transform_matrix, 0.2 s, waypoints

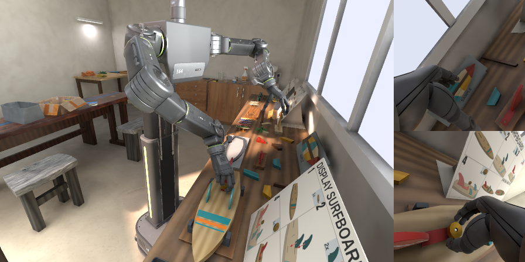R 442 -145 70, 0 1 -100, 91 -42 -1, 34, tips 13 16 104, 20 62 105, 5 63 106, -8 33 56, -18 32 50. L 434 254 260, -1 0 -100, -100 -2 1, 81, tips 13 10 103, 18 -89 104, 3 -90 105, -11 -90 102, -24 -88 86. Base. Camera 738 -643 517, -61 69 -39, 75 66 2
right matrix: 0.418 0.909 -0.003 0.442 0.909 -0.418 0.013 -0.145 0.011 -0.008 -1.000 0.070; gripper: 0.034; thumb: 0.013 0.016 0.104; index: 0.020 0.062 0.105; middle: 0.005 0.063 0.106; ring: -0.008 0.033 0.056; little: -0.018 0.032 0.050
left matrix: 0.016 -1.000 -0.006 0.434 -1.000 -0.016 -0.002 0.254 0.002 0.006 -1.000 0.260; gripper: 0.081; thumb: 0.013 0.010 0.103; index: 0.018 -0.089 0.104; middle: 0.003 -0.090 0.105; ring: -0.011 -0.090 0.102; little: -0.024 -0.088 0.086
base: 0.000 0.000 0.000

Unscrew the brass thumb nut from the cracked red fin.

right matrix: 0.530 0.848 0.004 0.441 0.848 -0.530 -0.003 -0.146 -0.001 0.005 -1.000 0.067; thumb: 0.013 0.016 0.105; index: 0.021 0.062 0.105
left matrix: 0.016 -1.000 -0.006 0.433 -1.000 -0.016 -0.002 0.254 0.002 0.006 -1.000 0.261
